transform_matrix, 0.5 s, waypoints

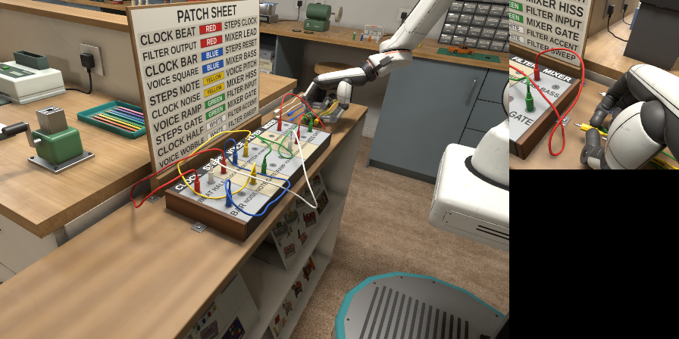R 538 -105 30, 11 43 -90, 98 10 16, 0, tips 25 52 155, 26 78 157, 10 62 95, -14 59 85, -31 57 78. Base. Camera 245 830 421, 40 -76 -51, -87 -50 6
matrix: -0.158 0.982 0.105 0.538 0.897 0.098 0.431 -0.105 0.413 0.162 -0.896 0.030; gripper: 0.000; thumb: 0.025 0.052 0.155; index: 0.026 0.078 0.157; middle: 0.010 0.062 0.095; ring: -0.014 0.059 0.085; little: -0.031 0.057 0.078
base: 0.000 0.000 0.000

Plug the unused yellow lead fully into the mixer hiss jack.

matrix: -0.148 0.978 0.144 0.539 0.918 0.082 0.389 -0.116 0.369 0.190 -0.910 0.055; thumb: 0.025 0.055 0.153; index: 0.026 0.075 0.155; middle: 0.009 0.063 0.095; little: -0.030 0.057 0.078
